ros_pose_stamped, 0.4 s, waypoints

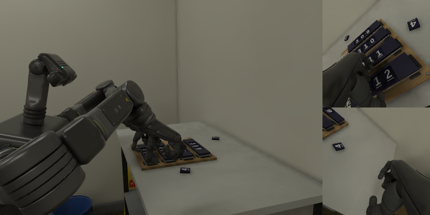R 489 -150 118, 0 0 -100, 98 20 0, 27, tips 16 17 107, 16 75 108, 7 44 74, -10 41 66, -21 39 59. L 443 181 33, 0 0 -100, -98 -17 0, 35, tips 16 -12 111, 15 -81 112, 6 -43 71, -10 -40 62, -22 -40 56. Base. Camera 425 -807 404, 8 98 -19, 100 -9 -3
right_pose: {position: {x: 0.4892, y: -0.1497, z: 0.1181}, orientation: {x: -0.633, y: -0.774, z: 0.001, w: 0.001}}
right_gripper: {position: 0.0272}
right_thumb: {thumb_x: 0.0162, thumb_y: 0.0175, thumb_z: 0.1070}
right_index: {index_x: 0.0164, index_y: 0.0754, index_z: 0.1076}
right_middle: {middle_x: 0.0067, middle_y: 0.0439, middle_z: 0.0739}
right_ring: {ring_x: -0.0098, ring_y: 0.0405, ring_z: 0.0657}
right_little: {little_x: -0.0214, little_y: 0.0395, little_z: 0.0593}
left_pose: {position: {x: 0.4429, y: 0.1807, z: 0.0327}, orientation: {x: -0.766, y: 0.643, z: 0.001, w: 0.002}}
left_gripper: {position: 0.0352}
left_thumb: {thumb_x: 0.0156, thumb_y: -0.0119, thumb_z: 0.1111}
left_index: {index_x: 0.0149, index_y: -0.0813, index_z: 0.1124}
left_middle: {middle_x: 0.0063, middle_y: -0.0429, middle_z: 0.0707}
left_ring: {ring_x: -0.0098, ring_y: -0.0405, ring_z: 0.0621}
left_little: {little_x: -0.0216, little_y: -0.0397, little_z: 0.0559}
base: {forward: 0.0000, left: 0.0000, turn_left: 0.000}

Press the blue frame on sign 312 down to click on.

right_pose: {position: {x: 0.4892, y: -0.1497, z: 0.1182}, orientation: {x: -0.633, y: -0.774, z: 0.001, w: 0.001}}
right_index: {index_x: 0.0164, index_y: 0.0755, index_z: 0.1076}
right_middle: {middle_x: 0.0067, middle_y: 0.0438, middle_z: 0.0732}
right_ring: {ring_x: -0.0098, ring_y: 0.0403, ring_z: 0.0651}
right_little: {little_x: -0.0211, little_y: 0.0393, little_z: 0.0586}
left_pose: {position: {x: 0.4429, y: 0.1872, z: 0.0336}, orientation: {x: -0.766, y: 0.643, z: 0.001, w: 0.002}}
left_gripper: {position: 0.0225}
left_thumb: {thumb_x: 0.0168, thumb_y: -0.0218, thumb_z: 0.1066}
left_index: {index_x: 0.0167, index_y: -0.0745, index_z: 0.1081}
left_middle: {middle_x: 0.0063, middle_y: -0.0435, middle_z: 0.0734}
left_ring: {ring_x: -0.0098, ring_y: -0.0401, ring_z: 0.0664}
left_little: {little_x: -0.0208, little_y: -0.0392, little_z: 0.0599}
base: {forward: 0.0001, left: 0.0001, turn_left: 0.000}
